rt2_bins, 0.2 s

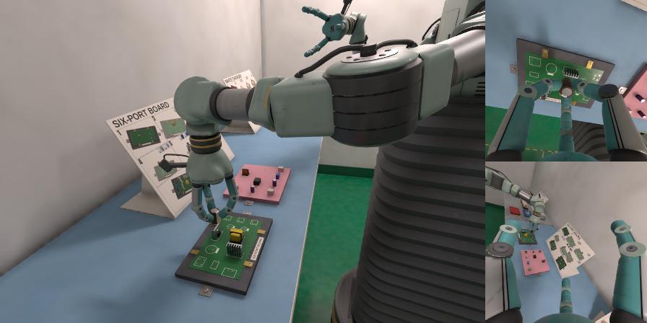R 445 -147 440, 43 90 -7, 90 -43 -6, 142, tips 0 -82 147, 71 41 147, -71 41 147. L 517 458 88, 0 0 -100, 78 -62 0, 17, tips 0 18 146, 14 -8 146, -14 -8 146. Base. Camera 242 839 420, 42 -80 -42, -90 -44 -6

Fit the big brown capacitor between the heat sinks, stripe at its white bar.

0 128 128 128 128 128 128 0 128 128 128 128 128 128 128 128 128 127 140 121 127 129 156 251 128 128 128 128 128 128 128 128 128 128 128 128
